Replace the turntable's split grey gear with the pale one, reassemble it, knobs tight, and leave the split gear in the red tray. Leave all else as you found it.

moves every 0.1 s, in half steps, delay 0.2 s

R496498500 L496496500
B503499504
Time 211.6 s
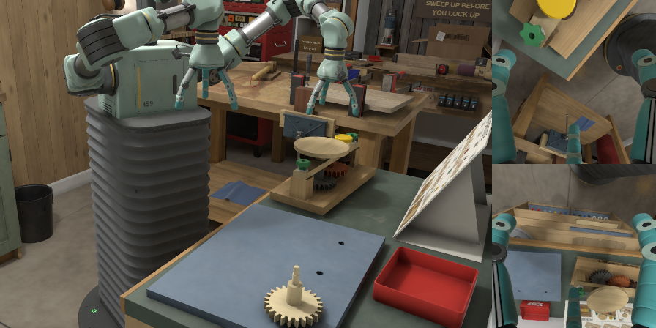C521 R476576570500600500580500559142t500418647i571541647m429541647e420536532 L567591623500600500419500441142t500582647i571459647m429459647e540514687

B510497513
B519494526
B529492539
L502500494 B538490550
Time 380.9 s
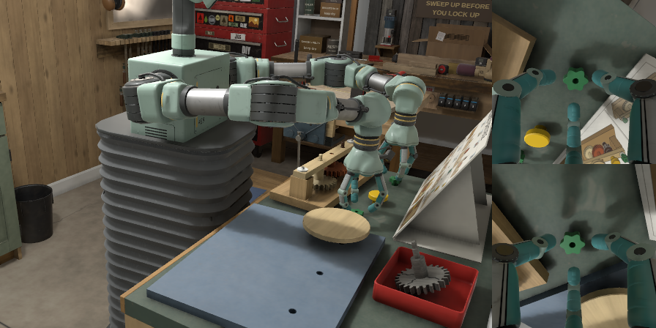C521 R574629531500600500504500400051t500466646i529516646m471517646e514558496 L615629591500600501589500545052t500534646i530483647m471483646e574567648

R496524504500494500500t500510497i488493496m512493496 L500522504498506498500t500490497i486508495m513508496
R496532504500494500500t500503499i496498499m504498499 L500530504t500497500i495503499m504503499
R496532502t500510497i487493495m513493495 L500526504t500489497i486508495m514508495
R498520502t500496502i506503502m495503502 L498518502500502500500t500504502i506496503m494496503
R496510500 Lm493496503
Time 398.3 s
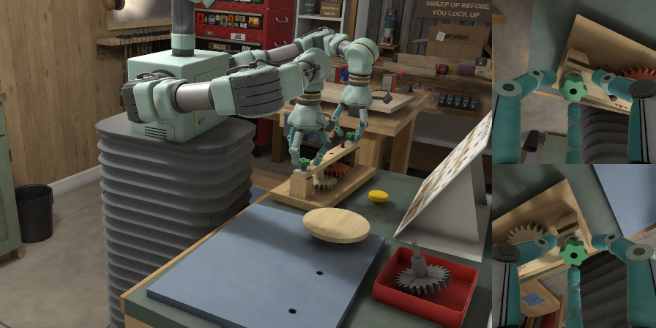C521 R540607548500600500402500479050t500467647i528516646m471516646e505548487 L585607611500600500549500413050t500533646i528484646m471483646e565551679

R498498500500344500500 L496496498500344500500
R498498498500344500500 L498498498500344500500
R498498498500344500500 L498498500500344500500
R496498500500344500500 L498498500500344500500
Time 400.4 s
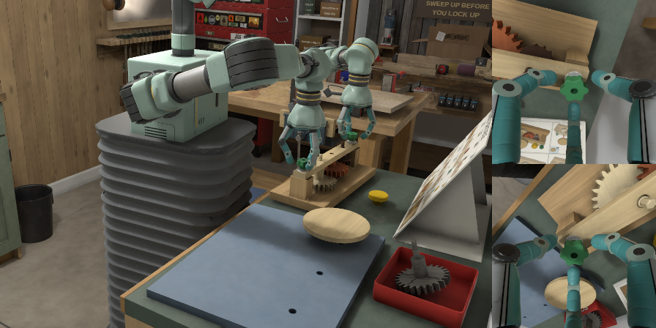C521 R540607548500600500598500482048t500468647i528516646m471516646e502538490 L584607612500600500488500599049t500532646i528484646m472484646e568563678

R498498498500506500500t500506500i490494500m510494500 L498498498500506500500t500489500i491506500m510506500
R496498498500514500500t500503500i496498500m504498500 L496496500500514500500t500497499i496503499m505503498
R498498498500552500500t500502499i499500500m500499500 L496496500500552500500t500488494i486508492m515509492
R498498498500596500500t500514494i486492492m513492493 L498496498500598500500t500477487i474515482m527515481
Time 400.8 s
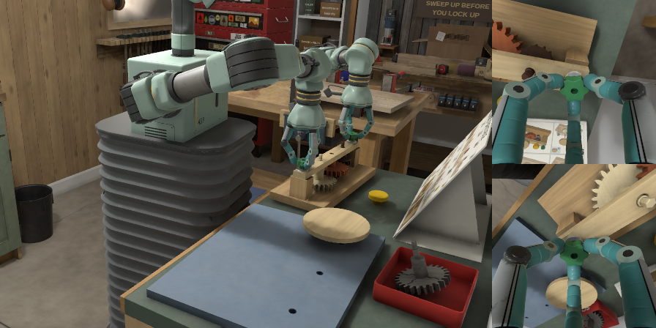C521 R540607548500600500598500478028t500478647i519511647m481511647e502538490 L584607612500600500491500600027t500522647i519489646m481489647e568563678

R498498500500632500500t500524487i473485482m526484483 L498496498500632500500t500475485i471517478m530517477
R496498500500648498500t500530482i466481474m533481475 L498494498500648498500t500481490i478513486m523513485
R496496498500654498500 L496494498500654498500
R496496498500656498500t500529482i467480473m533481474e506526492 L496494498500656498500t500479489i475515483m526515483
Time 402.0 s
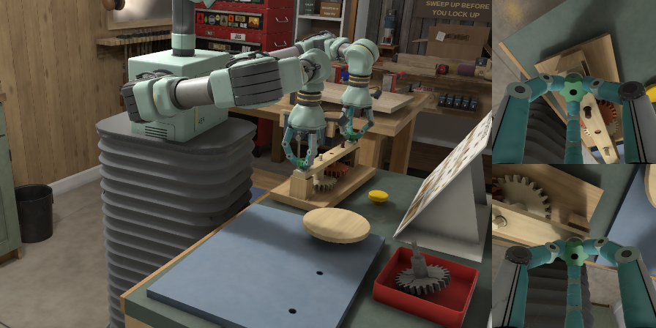C521 R540608548500600500411500454022t500482646i517510645m483510645e504547487 L584608612500600500570500429022t500519644i517490644m484490645e565552679

R496496500500656500500 L498494500500656500500
R496496500500656500500 L498494498500656500500
R494494500500656500500 L498494498500656500500
R496496500500656500500e510540500 L498494498500656500500
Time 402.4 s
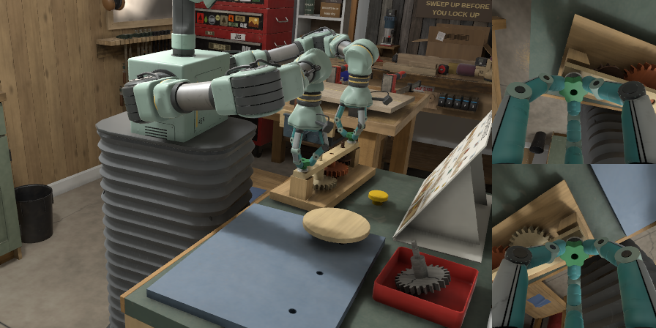C521 R540608548500600500404500528022t500482646i517510645m483510645e506551487 L584608612500600501502501400022t500519644i517490644m483490645e565549679

R496496500500656500500 L498494498498658500500
R496496500500656500500 L498492498500658500500
R496494500500656498500 L498494498500656500500
R496496500500656498500 L498494498500656500500
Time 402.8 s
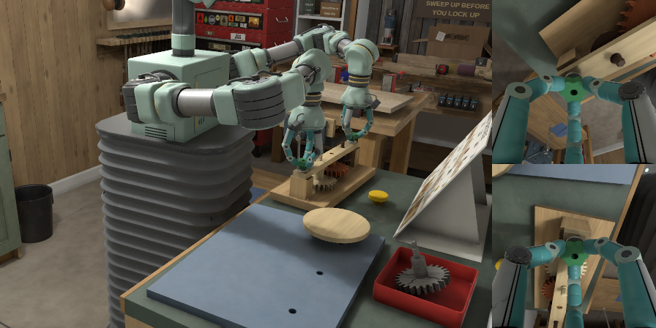C521 R540608548500600500459500591022t500482646i517510645m483510645e507557487 L584608612500600500425500434022t500519644i516490644m483490645e564546679

R496496502500656498500i466479472 L498494498500656500500
R496494502500648500500 L498494498500648500500
R496494500500608500500 L498492498500608500500
R498494500500562500500 L498492498500562500500
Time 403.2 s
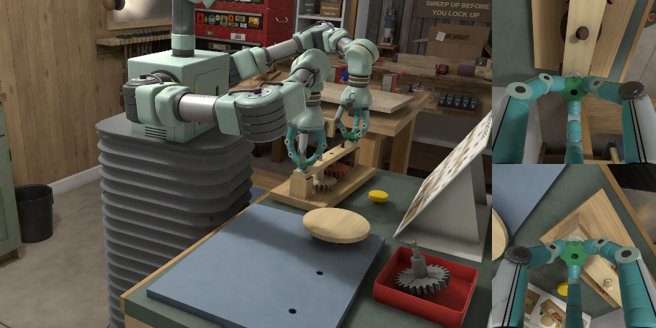C521 R540608548500600499542500591022t500481646i517510645m483510645e508563487 L584608612500600500401500514022t500519645i516490644m483491645e563544679

hold
hold
hold
hold
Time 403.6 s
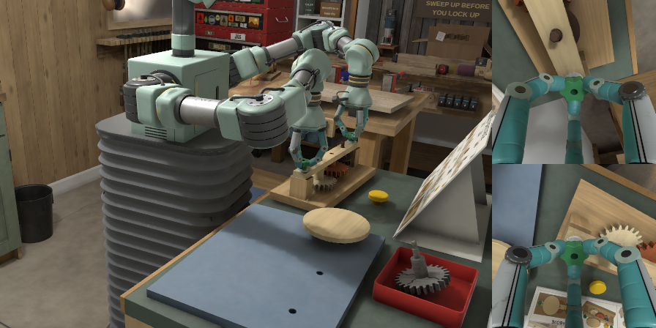C521 R540608548500600499565501576022t500481646i517510645m483510645e509565488 L584608612500600500408500540022t500519645i516490644m483491645e563543678

R496494500502498500500t500515493i481488489m518489490 L498492498500498500500t500486494i483511490m518510490
R496494500502496500500t500501500i499500500m501500500 L498492498500496500500t500499500i499500500m501500500
R496496500500494500500t500499500i501501500m499501500 L496494498500494500500t500501500i501499500m499499500
R496496500500486500500t500498500i502501500m498501500 L496494498500486498500t500502499i502499500m498499500
R498498500500448500500t500497499i503501499m498501499 L496496498500446498500t500503499i502498499m498498499
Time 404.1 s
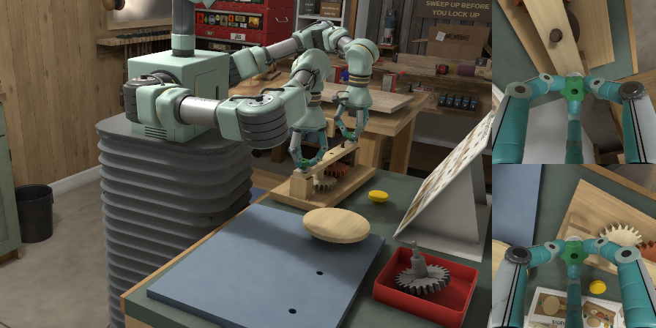C521 R540608548500600500564500577025t500480647i518510646m482510646e509565488 L585608612500600500408500539025t500521646i518490645m482490646e563543678

R498498500500404500500t500492499i507504500m493504500 L496496500500402500500t500508500i507496500m493495500
R498498498500368500500t500489499i509505500m490507500 L496498500500368500500t500510501i508495501m492495501e504506496
R496498500500352500500t500491501i507504501m491506501 L496498500500352500500t500508501i507496502m493496501
R496498500500346500500t500496501m496503501 L498498500500346500500t500504501m496498501
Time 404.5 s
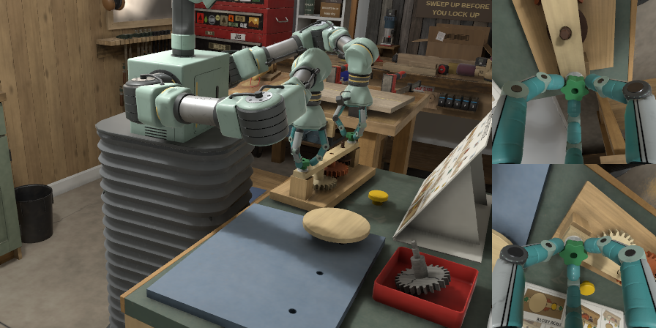C521 R540608548500600500536500593037t500473646i523513646m477513646e508561487 L584607611500600500400500507037t500527645i522487645m477487645e563544678

R496498500500346500500m499500501 L496498498500344500500i503499501
R496496498500344500500i501501500e492472498 L498498500500344500500
R498496498500344500500 L496498500500344500500
R498496498500344500500 L498498500500344498500
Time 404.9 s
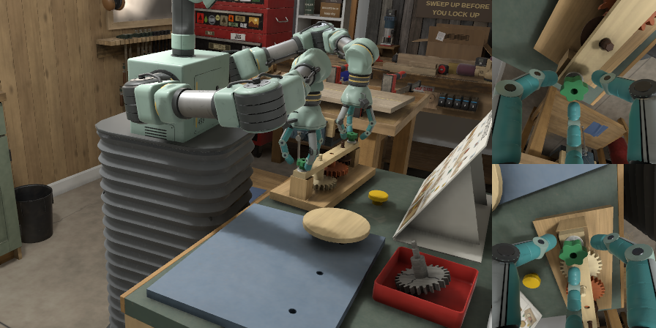C521 R540608548500600499454500589050t500467647i528516647m471517647e507555487 L584607611500600500428500430049t500533646i528484647m472484646e564545679

R498498498500344500500 L496496498500344498500
R496498500500344500500 L496496500500344500500
R496498500500344500500 L496496500500344500500
R496498500500346500500 L498498500500344500500
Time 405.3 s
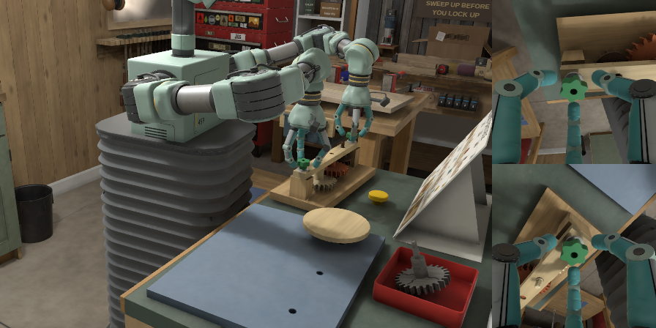C521 R540607548500600499403500522050t500467647i528517646m471516647e505550487 L584607611500600500507500400049t500533646i528484647m472484646e564548679

R498498498500346500500 L498498498500346498500
R498496498500344500500 L498498498500346500500
R498498498500344500500 L496496498500344500500
R498496500500344500500 L496496498500344500500
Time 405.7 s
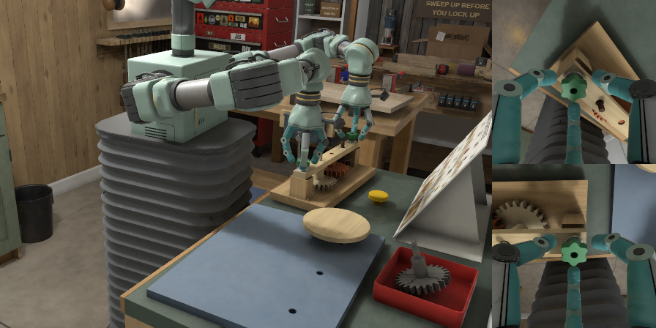C521 R540608548500600499420500441050t500467647i528517646m471516647e504546488 L585607612500600500580500441049t500533646i528484647m472484646e565552679

R496498500500344502500 L496496500500344500500
R496496500500344500500 L496498500500344500500
R496498500500344500500 L498498500500344500500
R496498498500344500500 L498498498500344500500
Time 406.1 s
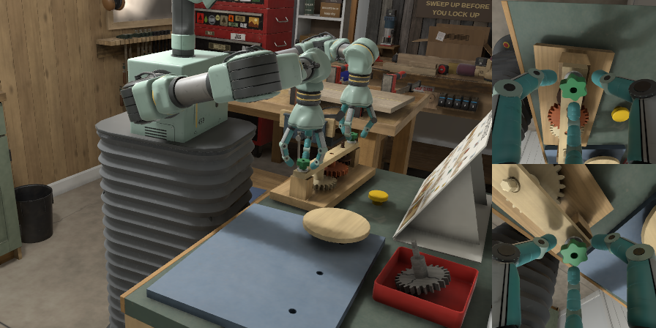C521 R540607548500600500493500400050t500467647i528517646m471516647e503542489 L584607611500600500597500523049t500533646i528484647m472484646e566556679

R498498498500344500500 L498496498500344500500
R498498498500344500500 L496496498500344500500
R498498500500352500500 L496498498500352500500
R496496500500392500500 L496498500500392500500
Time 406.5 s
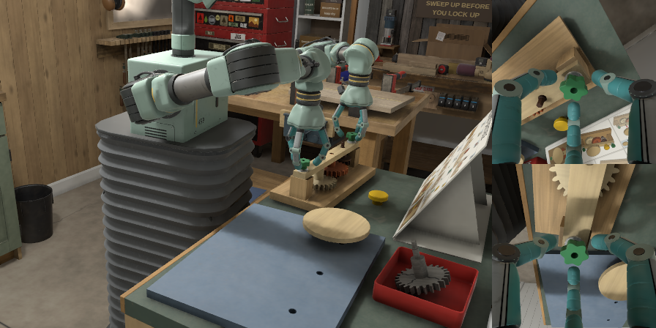C521 R540608548500600500579500439050t500467647i528517646m471516647e502539489 L584607611500600500536500593049t500533646i528484647m472484646e567560679

hold
hold
hold
R498498498500498500500 L498496498
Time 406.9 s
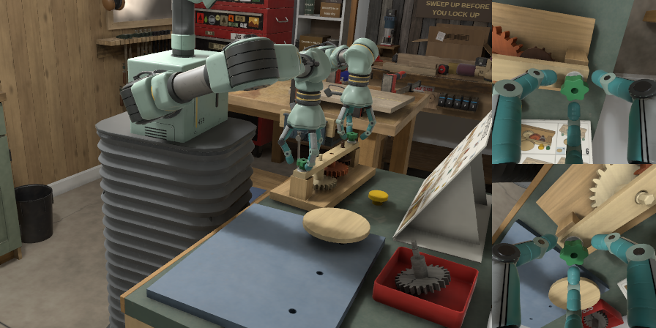C521 R540607548500600500598500480050t500467647i528517646m471516647e502537490 L584607612500600500490500600049t500533646i528484647m472484646e567562678

hold
hold
hold
R496498500500502500500t500509500i493496500m508496500 Lt500492500i493504500m507504500
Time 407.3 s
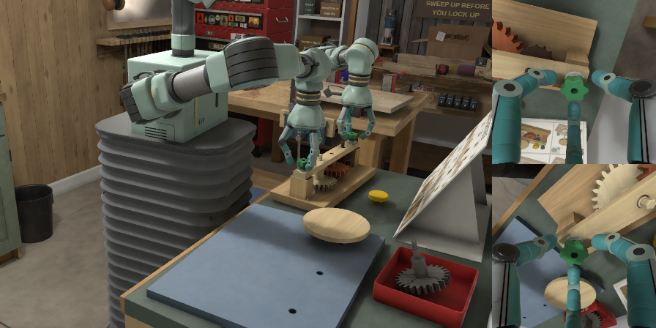C521 R540607548500600500598500482050t500467647i528517646m471516647e502537490 L584607611500600500489500599049t500533646i528484647m472484646e567562678

R496498500500504500500t500512500i490494500m511494500 L496498500500504500500t500488500i489506500m510506500
R496498500500506500500t500513500i490494500m511494500 Lt500488500i489506500m510506500
R498498500500514500500t500506500i496497500m506497500 L496498500500514500500t500497499i496502498m504502498
R498498500500552500500i496497500m505497500 L498496498500552500500t500488495i484509492m516509492
R498498500500596500500t500507497i493496497m508495496 L498496498500598500500t500477488i473516481m528516481
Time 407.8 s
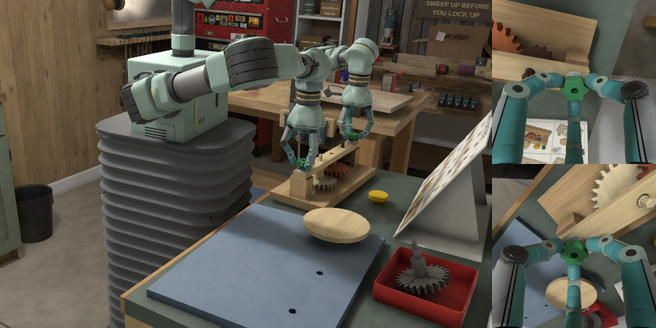C521 R540607548500600500598500479028t500479647i519511647m481511647e502537490 L584607612500600500491500600028t500522647i519489647m481489647e567562678

R498498500500632500500t500518491i479489488m521487487 L498496498500632500500t500470483i466520474m535520473
R498498500500648498500t500527485i470483479m531481477 L498494498500648498500
R498498500500654498500t500524487i473484481m529483480e506524492 L498494498500654498500t500472483m533519475
R496496498500656498500 L498494498500656498500
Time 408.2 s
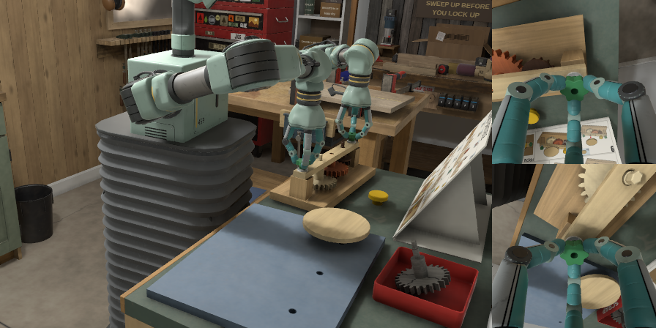C521 R540608548500600500575500434024t500481646i517510646m483510647e503539489 L584608612499600500541500591022t500520645i517491645m484491645e567559679

R496496498500656498500 L498494498500656500500
R496496498500656500500i474485482m528482480 L498494498500656500500
R496496498500656500500 L498494498500656500500
R496496498500656500500t500522488m527482481 L496494498500656500500
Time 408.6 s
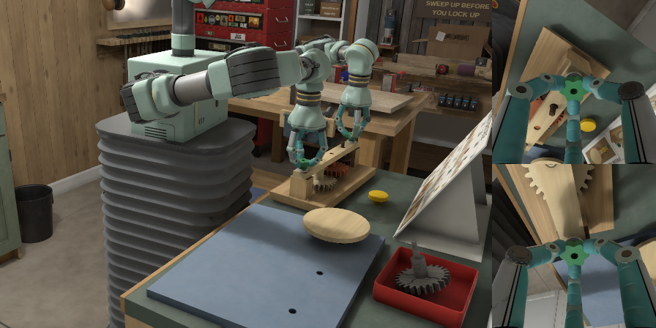C521 R540608548500600500488500401023t500481646i517510646m483511646e504543488 L584608612500600500598500517022t500519645i517491645m484490645e566555679

R496496498500656498500 L496494498500656498500
R496496500500656498500 L496494498500656498500
R496496500500656498500 L496494498500656500500
R496496500500656500500e510534498 L496494498500656500500
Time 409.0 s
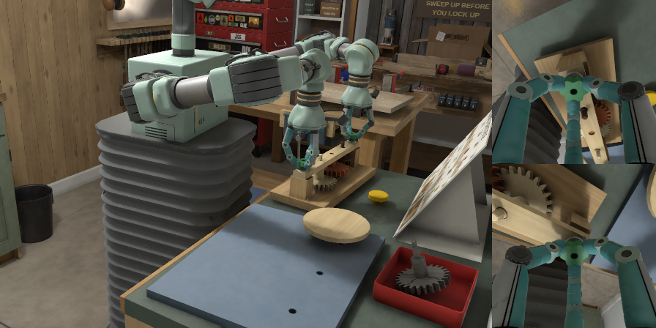C521 R540608548500600500423500436023t500481646i517510646m483510646e504546488 L584608612500600500583500445022t500519645i516490645m484490645e565551679

R496496500500656500500 L498494498500658500500
R496496500500656500500 L496494498500658500500
R496496500500656500500 L496494498500656500500
R496496500500656500500 L496494498500656500500m533520474
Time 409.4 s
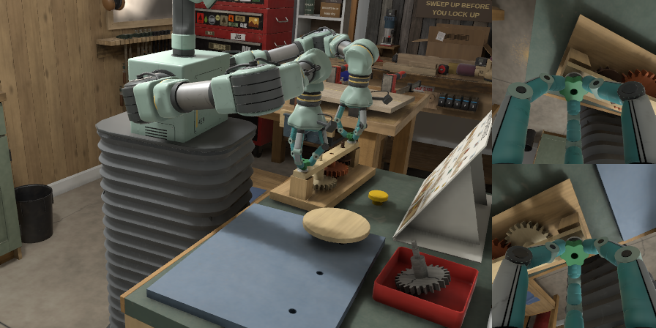C521 R540608548500600500402500517023t500481646i517510646m483510646e506551487 L584608612500600500512500401022t500519645i516490645m484490645e564548679

R496496500500656500500 L496494498500656500500
R496496500500656500500 L496494498500656500500
R496496500500656500500i474486483m526482481 L496494498500656500500
R496496500500656498500 L498494498500656500500
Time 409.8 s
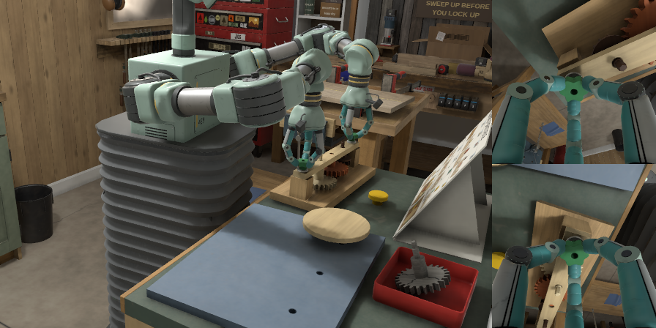C521 R540608548500600500449500586023t500481646i517510646m483510646e507556487 L584608612500600501432500427022t500519645i516490645m483490645e564545679

R496496500500656498500 L496494498500656500500
R496496500500648500500e512542508 L496494498500648500500i469521475
R496496500500608500500 L496494498500608500500
R496496500500562500500 L498494498500562500500
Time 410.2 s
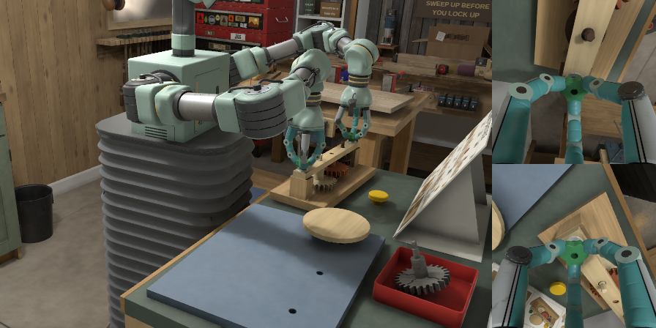C521 R540608548500600500533500594023t500481646i517510646m483510646e508562487 L584608612500600500400500504022t500519645i516490645m483491645e563543679

hold
Rt500520490i477487486m524483484
Rt500519490i478488487m522484485 L496494498500502500500
Rt500516492i482490490m519486488
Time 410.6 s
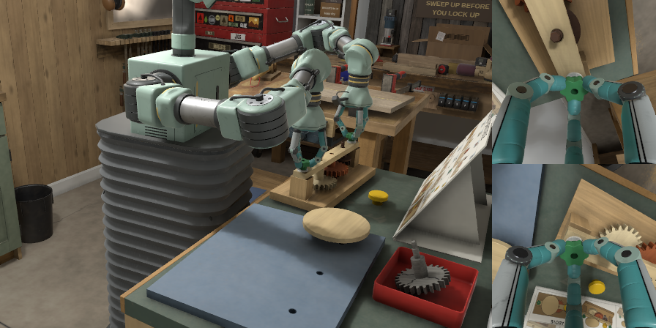C521 R540608548500600499565500576023t500481646i517510646m483510646e509565488 L584608612500600500409500541022t500519645i516491645m483491645e563542678

hold
R498496500t500508497i491495496m510493495 Lt500485493i483511490m519511489
R498496500500496500500t500501500i499500500m501500500 L496494498500498500500t500501500i499500500m501500500
Rt500499500i501501500m499501500 L496494498500496500500t500501500i501499500m499499500
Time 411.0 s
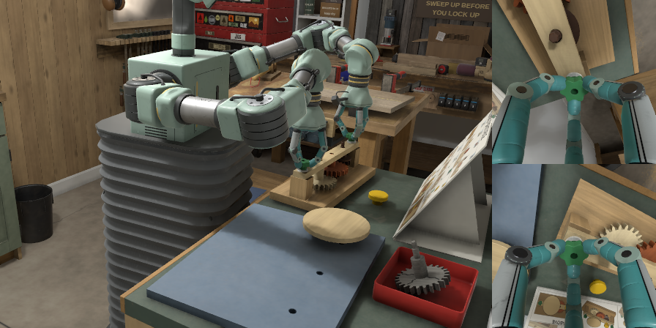C521 R540608548500600499565500576024t500481646i517510646m482510647e509565488 L584608612500600500409500541022t500520645i516491645m483490645e563542678

R498498500502494500500t500498500i502501500m498501500 L496496500500494500500t500502500i502499500m498499500
R498498498502470500500t500497499i503502499m498502499 L496498500500468500500t500503499i503499499m498499499
R498498498500424500500t500493499i507504500m493504499 L496498500500424500500t500508500i508496500m493496500
R498498498500384500500t500489500i509505501m491506500 L496498500500382500500t500510501i509495501m491495501
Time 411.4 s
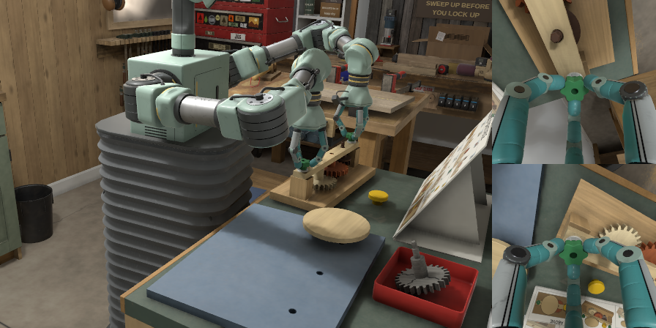C521 R540608548500600500561500579029t500477647i519511646m480511647e509565488 L584607611500600500407500536029t500523645i519489645m480489646e563542678

R496498500500358500500t500491500i507504501 L496498500500358500500t500507501
R496498500500350500500 L498498500500348500500
R496498498500346500500t500499500i502501500 L498498500500346500500t500501500i502499500m499499500
R498498498500344500500 L498498500500344500500e504510498
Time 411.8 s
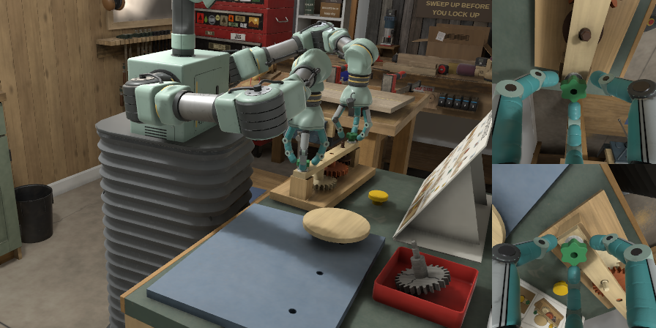C521 R540608548500600500496500600049t500467646i527516647m472516647e508559487 L584608612500600500405500467047t500532646i527484646m472484647e563545679

R498498498500344500500 L496498500500344500500t500501500i501499500
R498498500500344500500 L496496500500344500500
R496496500500344500500 L496496500500344498500
R496496500500344500500 L498498500500344498500
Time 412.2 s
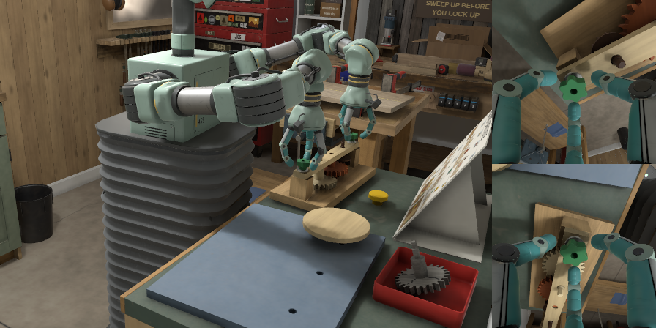C521 R540608548500600500421500561050t500467647i528516647m471517647e506553487 L584608612500600500464500407049t500533646i528484646m472484647e564546679

R496498498500344500500 L498498498500344500500
R498498498502344500500 L498496498500344500500
R498498498500344500500 L496496498500344500500
R498496498500346500500 L496496498500344500500
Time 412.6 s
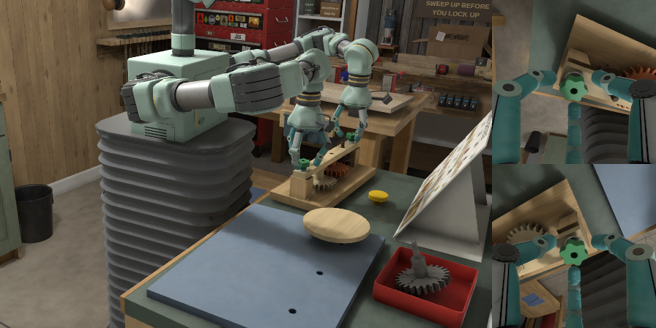C521 R540608548500600500402500479050t500467647i528516647m471517647e505548488 L584608612500600500547500412049t500533646i528483646m472484647e565549679

R496498500500346500500 L496498500500344500500
R496498500500344500500e498486504 L498498500500344500500
R496498500500344500500 L498498500500346500500
R498498498500344500500 L496498498500346500500
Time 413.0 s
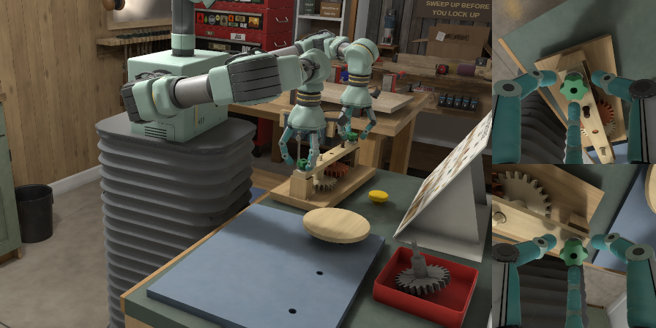C521 R540608548500600500452500412050t500467647i528516647m471517647e504544488 L584608612500600500598500479049t500533646i528483646m472484647e565553679

R498498498500344500500 L496498498500344500500
R498498500500344500500 L496496498500344500500
R498496500500344500500 L498496500500344500500
R496496500500344500500 L498496500500344500500
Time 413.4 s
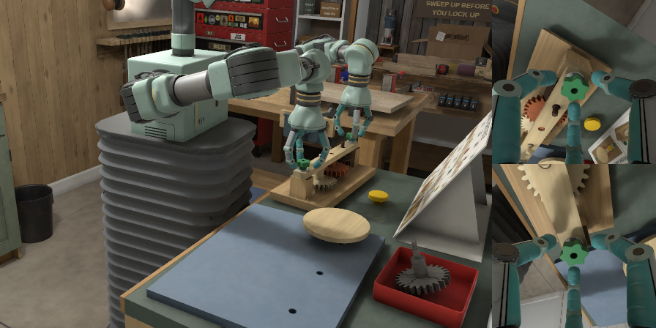C521 R540608548500600500536500407050t500467647i528516647m471517647e503541489 L584608612500600500579500561049t500533646i528483646m472484647e566557679

R496498500500344500500 L498498500500344500500
R496498498500370500500 L496498498500370500500
R498498498500416500500 L496498498500416500500
R498498498
